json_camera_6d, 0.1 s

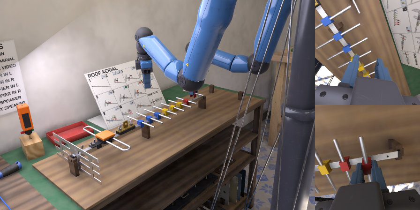R 185 -69 1538, 5 92 38, 70 -31 65, 19. L -49 -100 1370, 4 86 50, -15 -49 86, 36. Base. Camera 666, -4 -92 -38
{"right": {"position": [0.185, -0.069, 1.538], "rotation": [-0.715, -0.232, 0.659, 0.697, -0.307, 0.648], "gripper": 0.019}, "left": {"position": [-0.049, -0.100, 1.370], "rotation": [-0.988, 0.107, -0.113, -0.152, -0.495, 0.856], "gripper": 0.036}, "base": [0.000, 0.000, 0.000]}

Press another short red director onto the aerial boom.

{"right": {"position": [0.182, -0.065, 1.540], "rotation": [-0.715, -0.237, 0.657, 0.697, -0.303, 0.649], "gripper": 0.000}, "left": {"position": [-0.102, -0.090, 1.340], "rotation": [-0.913, 0.194, -0.359, -0.408, -0.440, 0.800], "gripper": 0.036}, "base": [0.000, 0.000, 0.000]}
